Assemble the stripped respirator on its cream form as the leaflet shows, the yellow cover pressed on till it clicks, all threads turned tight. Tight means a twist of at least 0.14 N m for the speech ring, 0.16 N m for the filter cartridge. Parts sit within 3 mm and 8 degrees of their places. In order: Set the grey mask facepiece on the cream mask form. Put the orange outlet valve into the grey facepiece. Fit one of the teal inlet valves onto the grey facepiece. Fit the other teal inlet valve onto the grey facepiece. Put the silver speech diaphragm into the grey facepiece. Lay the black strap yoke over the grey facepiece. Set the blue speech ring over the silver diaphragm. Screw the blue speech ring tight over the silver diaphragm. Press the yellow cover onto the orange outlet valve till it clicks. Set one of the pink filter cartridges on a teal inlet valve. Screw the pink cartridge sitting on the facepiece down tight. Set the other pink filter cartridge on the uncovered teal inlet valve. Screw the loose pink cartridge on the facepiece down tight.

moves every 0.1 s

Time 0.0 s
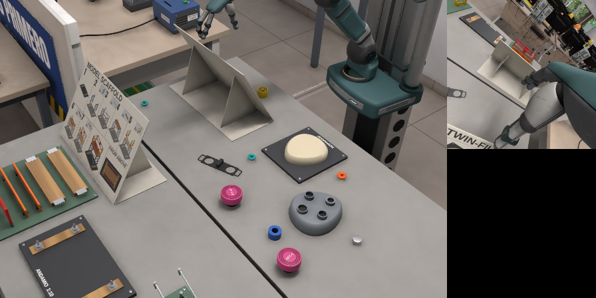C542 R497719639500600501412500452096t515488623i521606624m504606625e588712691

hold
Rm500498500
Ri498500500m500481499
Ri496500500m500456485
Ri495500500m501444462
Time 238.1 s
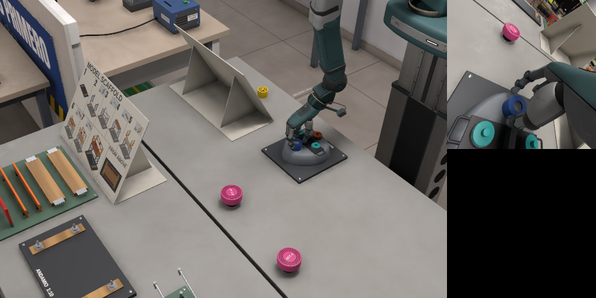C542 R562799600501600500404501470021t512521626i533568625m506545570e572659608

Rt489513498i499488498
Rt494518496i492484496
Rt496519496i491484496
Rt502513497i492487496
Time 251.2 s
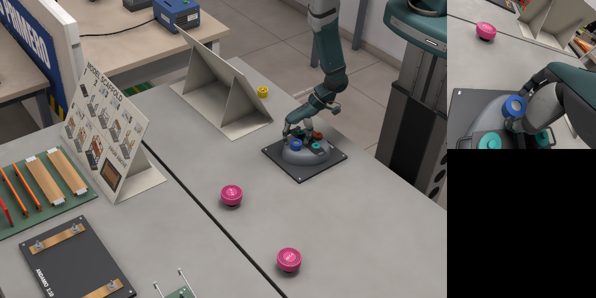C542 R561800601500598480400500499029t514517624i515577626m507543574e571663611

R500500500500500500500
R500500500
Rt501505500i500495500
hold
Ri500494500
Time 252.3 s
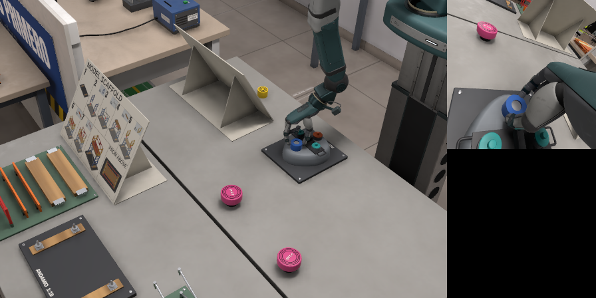C542 R561800601500598480400500499020t516522624i515570625m507544571e571663611

Rm500500497
Rt501523494m500500497
Rm500500497
hold
Rm500500497
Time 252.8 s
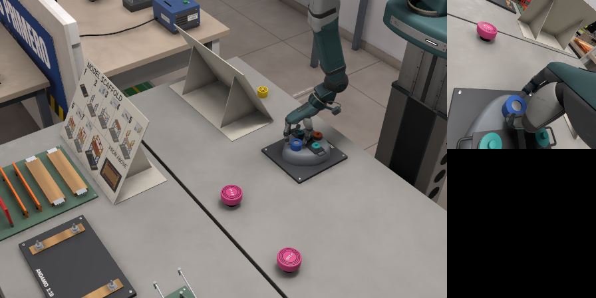C542 R561800601500598480400500499020t515522624i514570625m507544567e571663611

R501500501497504500500
R501500501493509500500m500500497
R501501502491511501500
R501501502491511501500
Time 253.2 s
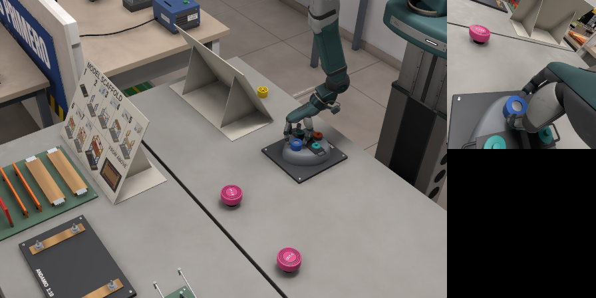C542 R561800601497596471400500510020t513522624i515570625m507544564e571665611

R501501502491511501500m500501499
R501502503490511502500
R501502503490511503500t507523494
R501501503491509503500
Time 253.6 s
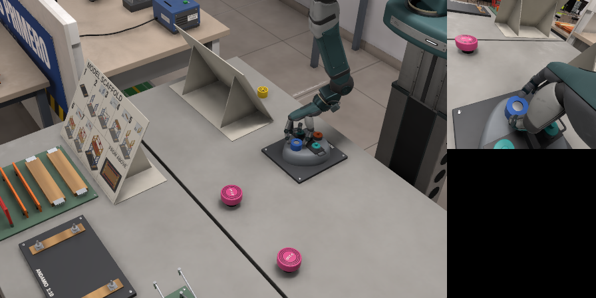C542 R561800601489590459403500525020t509523624i515570625m507545563e571669612

R501501503495506502500t510523494
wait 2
R500501502500501500500t509517496i502482495
Rt503506499i501494499
Rt500499500i500501500
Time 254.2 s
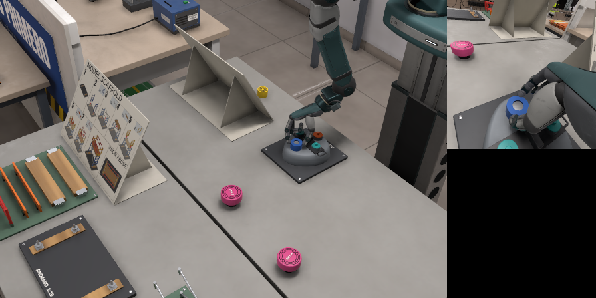C542 R562800601486588455404500530020t509523623i517572626m507545563e571671612

Rt500496500i499503500
Rt500495500i499504500
Rt503489501i499510500m500499505
Rt504491501i499508500m500498507
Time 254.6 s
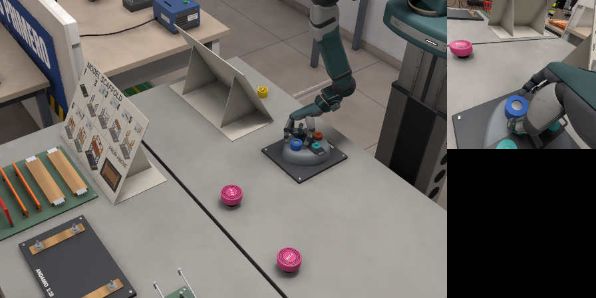C542 R561800601486588455405500530031t510515624i515579626m507544565e571671613

Rt505494501i500505500m500498508
Rt503499500m500500506
Rt502500500i500499500m500501504
Rm499501503
